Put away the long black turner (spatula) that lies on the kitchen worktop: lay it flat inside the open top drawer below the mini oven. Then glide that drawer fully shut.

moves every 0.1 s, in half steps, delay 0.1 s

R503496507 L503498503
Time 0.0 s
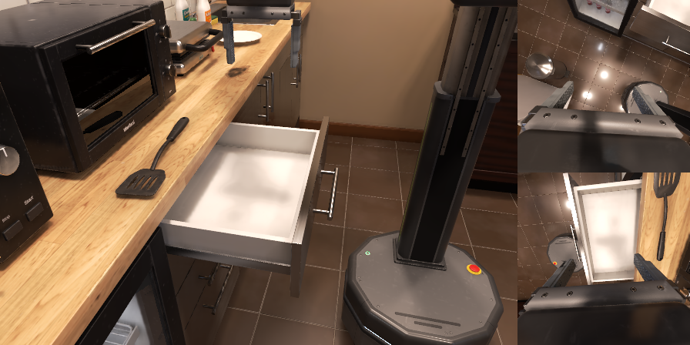C533 R499555427500600500403500523110e491473496 L593567343461592498493499600110e647550400

R491506506498498508500
R472520506496494520500
R452536506494492529500
R434546502494490540469
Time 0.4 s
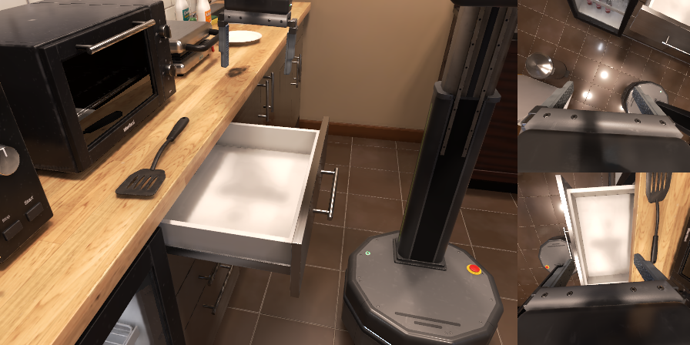C533 R492560428488599497403488519110e490484499 L593567343461592498493499600110e647550400

R428552501492488545500
R426554501492488549460
R426554501492488549460
R428552501492488547460
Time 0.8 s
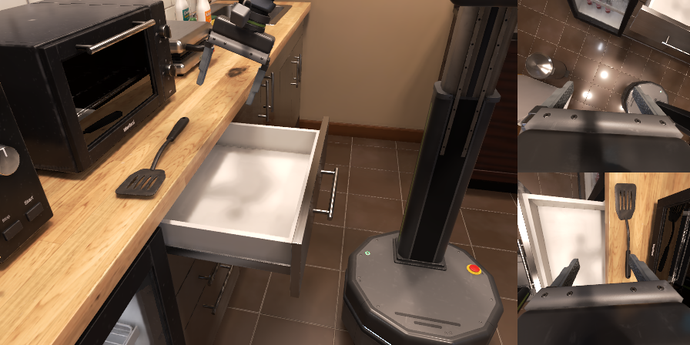C533 R478570427459591490409461513084e492505504 L593567343461592498493499600110e647550400

R428552501492488547460
R428552501492488549460
R432552502492488545469
R438550503494490538500
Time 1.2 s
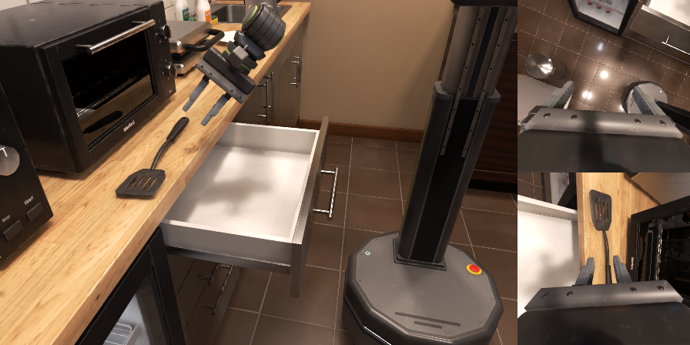C533 R462582426432571480427432509027e502530510 L593567343461592498493499600110e647550400

R450544506495492525500
R464534505
R479520504
hold
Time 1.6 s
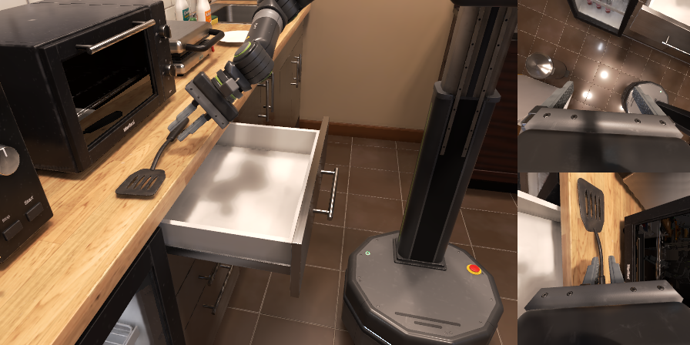C533 R451591427424559475437423508017e510542511 L593567343461592498493499600110e647550400

hold
R503498503
hold
R502498502
hold
R503494503
hold
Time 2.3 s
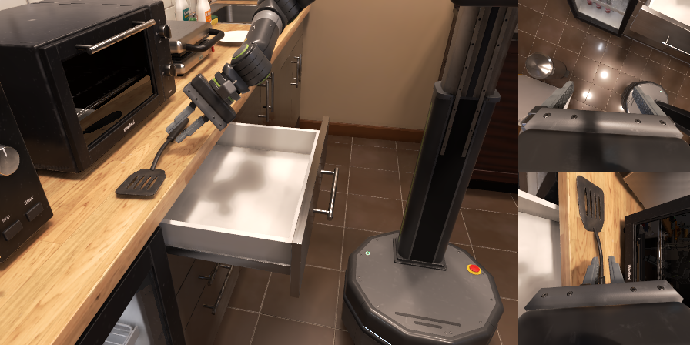C533 R451592427424559475437423508017e510542511 L593567343461592498493499600110e647550400

hold
R502498502
hold
R500500502
R492506500502500502500
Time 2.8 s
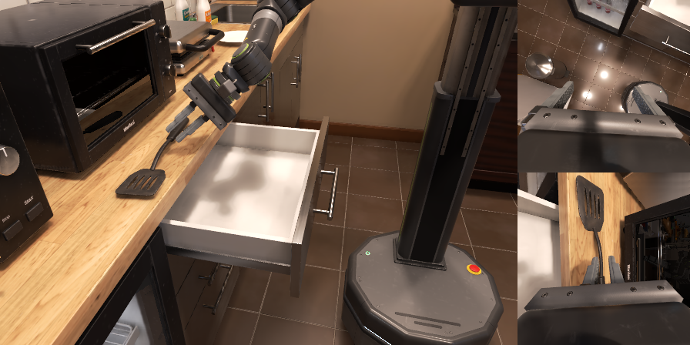C533 R451592427424559475437423508017e510542511 L593567343461592498493499600110e647550400

R484514499502498502500
R482522500
R479522504
R481518504
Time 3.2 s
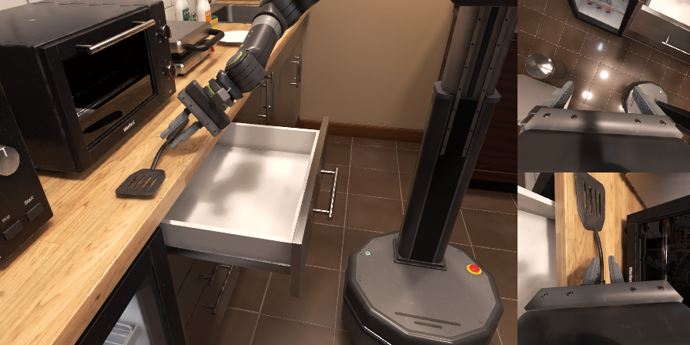C533 R446596427423559475438422507017e511544508 L593567343461592498493499600110e647550400

R485514503
R489508504
R491502504
R498500502
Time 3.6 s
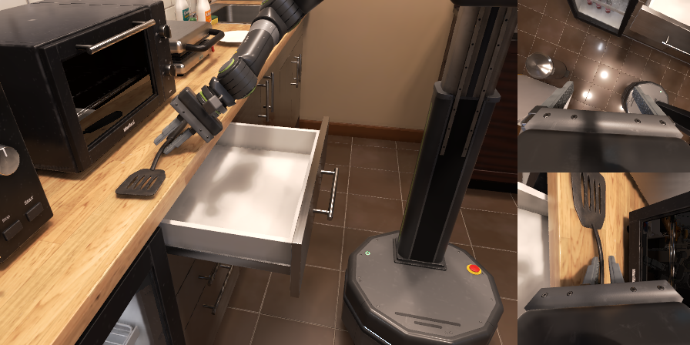C533 R443599427423559475438422507017e511545507 L593567343461592498493499600110e647550400

R504502501
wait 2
R504502501500500498483
L502498500
hold
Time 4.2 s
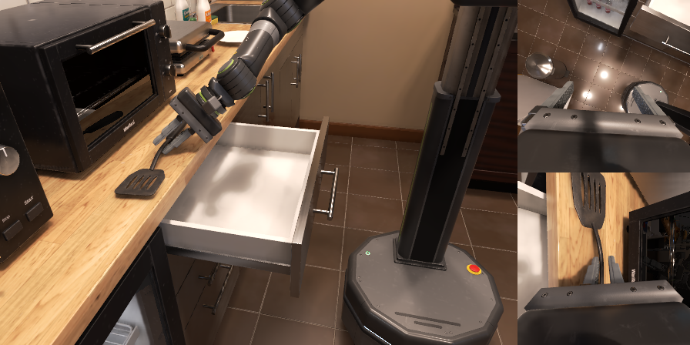C533 R442599427423559475438422506017e511546507 L593567343461592498493499600110e647550400

hold
hold
hold
hold
R506492501
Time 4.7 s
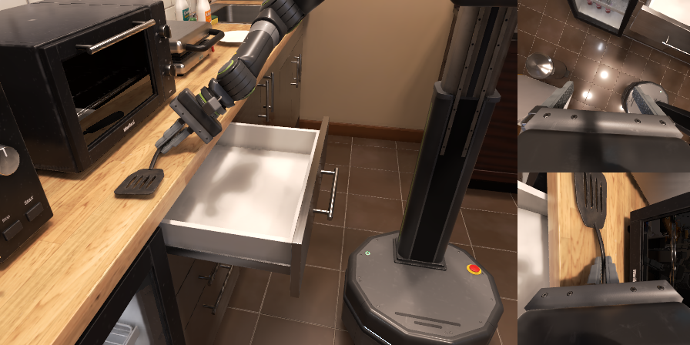C533 R443600427423559475438422507007e511546507 L593567343461592498493499600110e647550400

R510482502
R516468499
R525462499
R529464500
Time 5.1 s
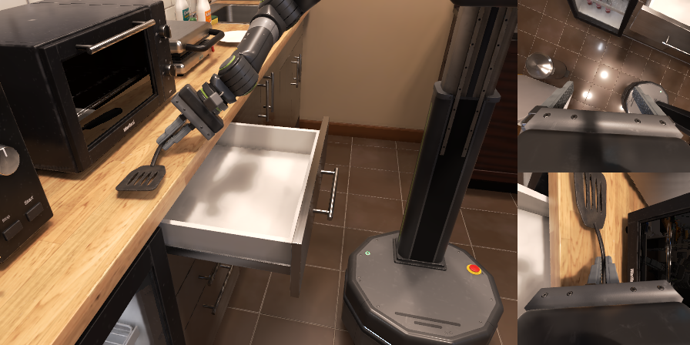C533 R444596427424559475438422507007e510544508 L593567343461592498493499600110e647550400

R529472498
R521482498
hold
hold
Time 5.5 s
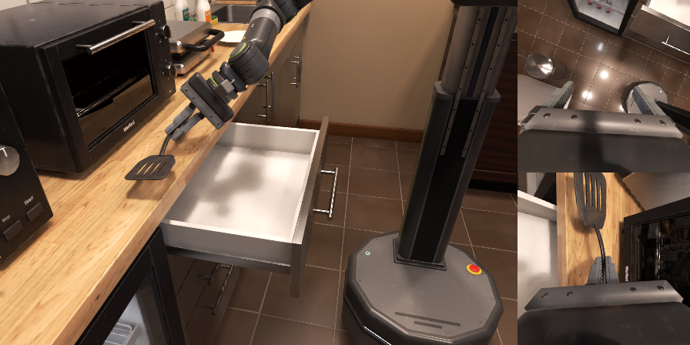C533 R450591427424559475438422507007e509541510 L593567343461592498493499600110e647550400

R505496503
R527496510500502502500
R552494517500504502500
R575494524498506500500
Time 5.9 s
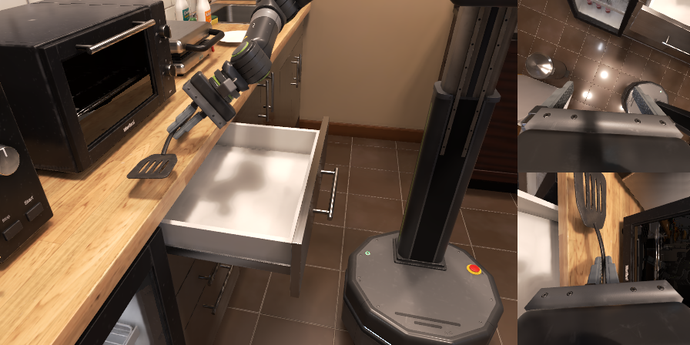C533 R452591427423559475438422507007e510541511 L593567343461592498493499600110e647550400

R590494529498508500500
R593502532500508500500
R589514531500508500500
R577538533500508500500
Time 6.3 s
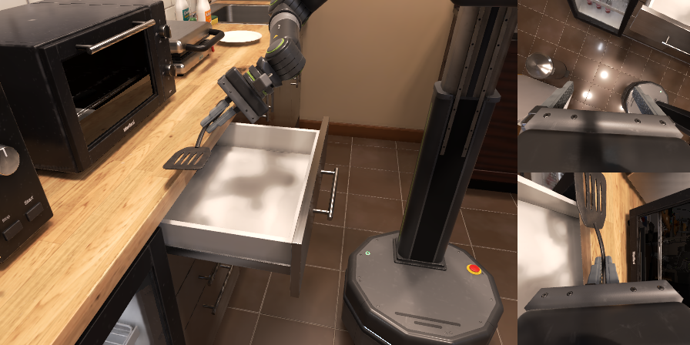C533 R472591434422559479438422511007e523551519 L593567343461592498493499600110e647550400

R563560532500508500500
R541578527500508500500
R522588521
R508594520500502500500
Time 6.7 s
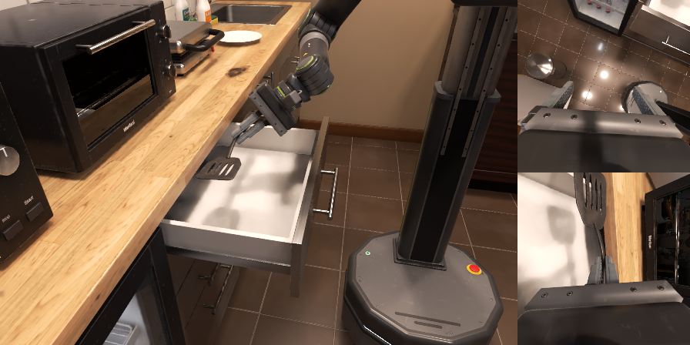C533 R483603440421559484439422515007e538561520 L593567343461592498493499600110e647550400

R498594520
R482588517
R470580516
R464564515
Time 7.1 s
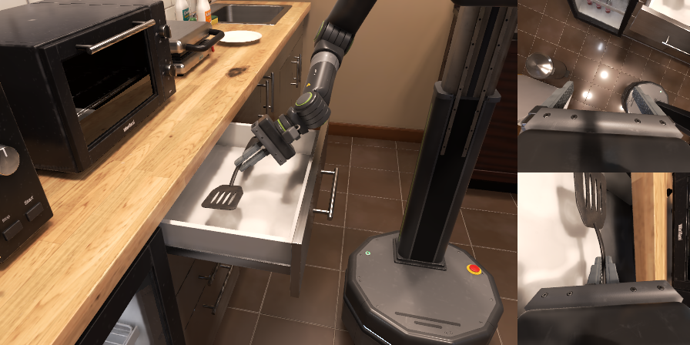C533 R482624443421559484439422515007e547566518 L593567343461592498493499600110e647550400

R465548513
R471532510
R482518506500500500510
R493506503500500500509
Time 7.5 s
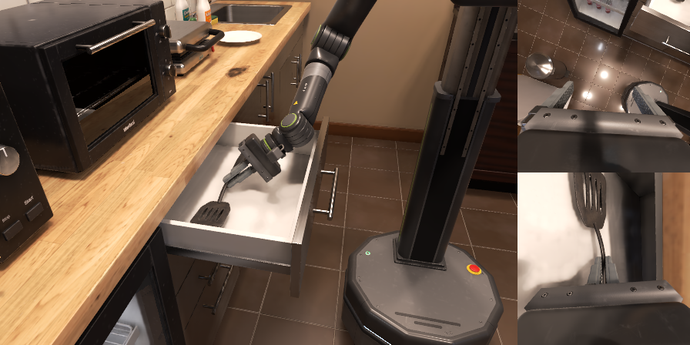C533 R473636446421559484439422515007e544567512 L593567343461592498493499600110e647550400

hold
hold
hold
hold
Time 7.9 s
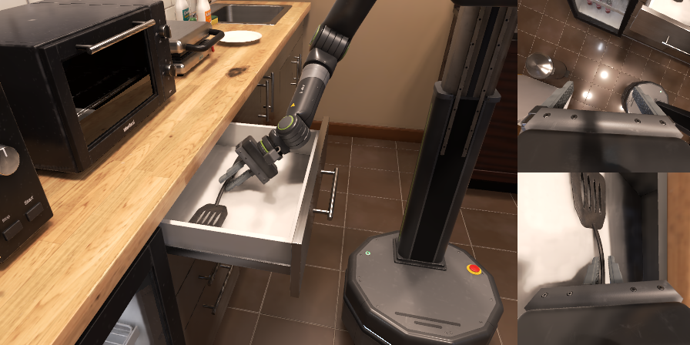C533 R473637446421559484439422515016e544567512 L593567343461592498493499600110e647550400

R502498502
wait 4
R515490499
R528478496
R541454492
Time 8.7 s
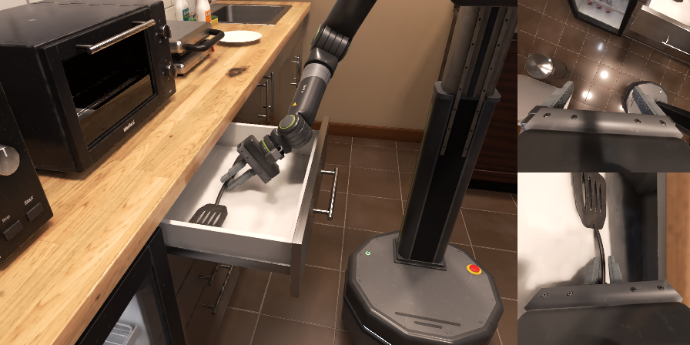C533 R475636446421559484439422515016e544567513 L593567343461592498493499600110e647550400

R545430489
R541410490
R534400493500498500497
R537402489505496495497
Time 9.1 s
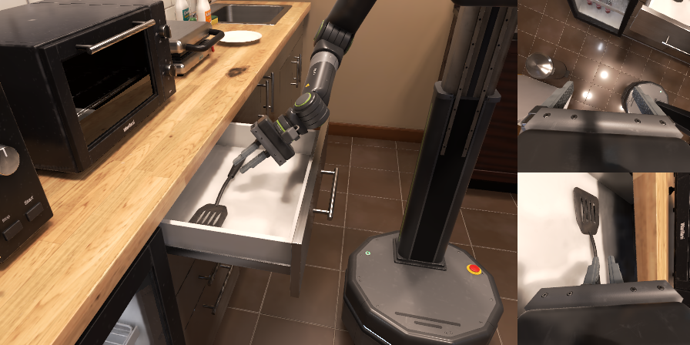C533 R483619444421559484439422515016e547565519 L593567343461592498493499600110e647550400

R547410483508494490500
R567434471512492484500
R588460463512492482487
R599484456512492482500
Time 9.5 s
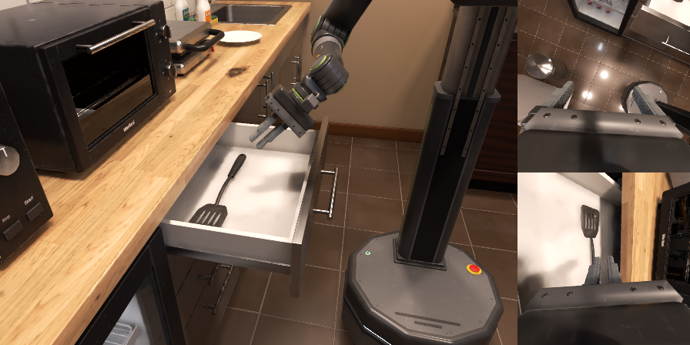C533 R496603439428568485431428506006e545563521 L593567343461592498493499600110e647550400

R604498453512490482500
R604504455512490482500
R603506457514490481500
R601508456514490481500
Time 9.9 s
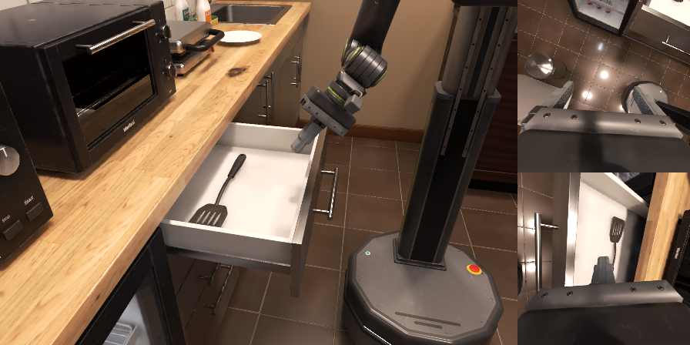C533 R518603429439578487422438495000e564574508 L593567342461592498493499600110e647550400

R597516457512490482500
R575542465509492488500
R548570476506496491500
R509584494
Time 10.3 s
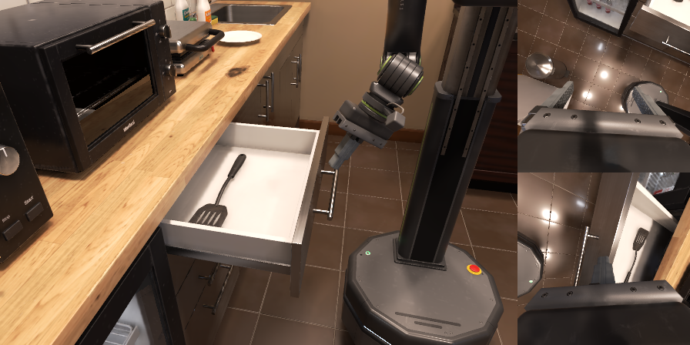C533 R536610420449586490416448485000e586578494 L593567342461592498493499600110e647550400

R480580506
R467560511
R467536509
R482514506
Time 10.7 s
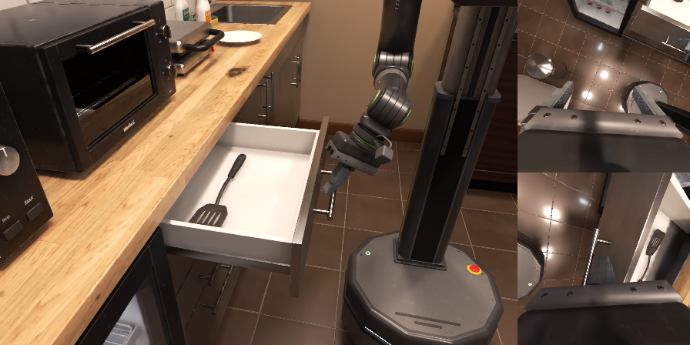C533 R532625421450586491415450484000e582578496 L593567343461592498493499600110e647550400

hold
hold
R502498500
R498498502
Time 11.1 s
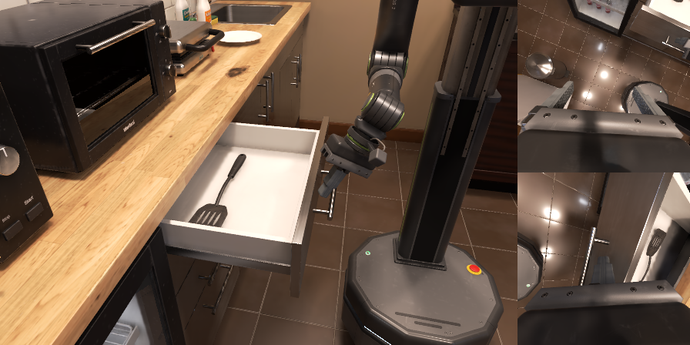C533 R531626421451586491415450484000e579578497 L593567343461592498493499600110e647550400

R485498505499502504500
R468498507500506510500
R442498514500512518500
R419498517501516525500
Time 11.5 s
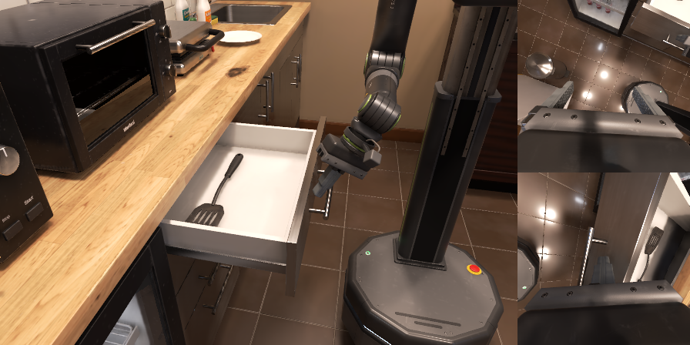C533 R526626422446584493417446487000e577578497 L593567343461592498493499600110e647550400

R404498520502518529500
R399496521500518529500
R399496523500518529500
R401494524500520529500
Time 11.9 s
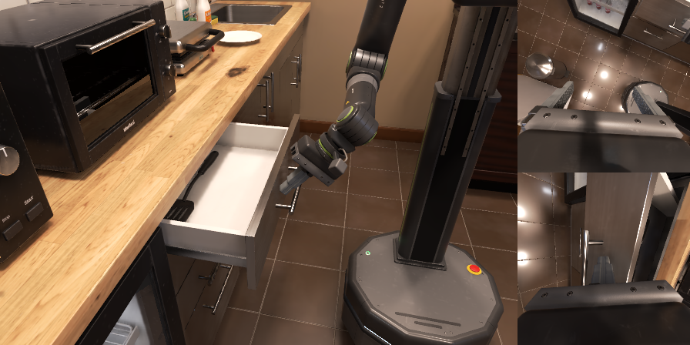C533 R506627426431572501428431497000e565578496 L593567343461592498493499600110e647550400

R405494523500520529500
R407494523502518529500
R407496523502518529500
R407496523500516527500
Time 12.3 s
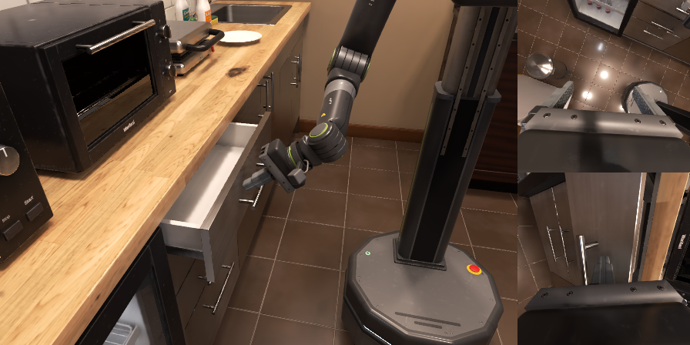C533 R485627431418556513445417506000e553576492 L593567342461592498493499600110e647550400

R411496524500512518500
R417496523500506510500
R428496519
R441496516
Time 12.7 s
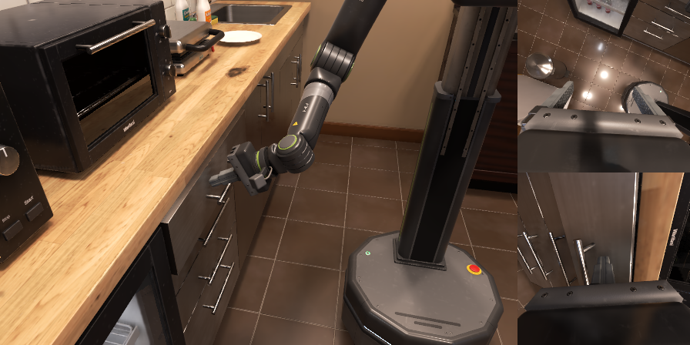C533 R465626435413546520456411510000e542573487 L593567342461592498493499600110e647550400

R458498514
R469498510
R480498508
R489498504
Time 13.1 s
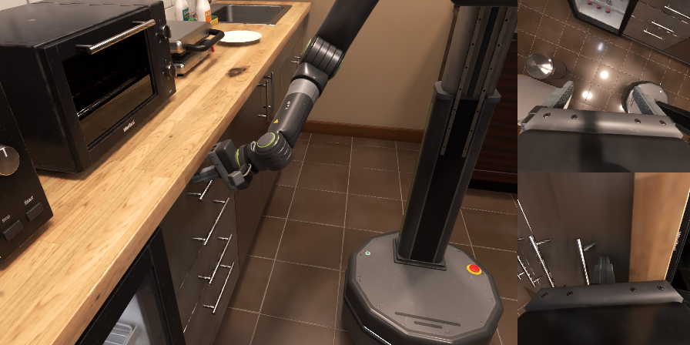C533 R456626438413546519455411510000e535570486 L593567343461592498493499600110e647550400

R495498503
hold
hold
hold
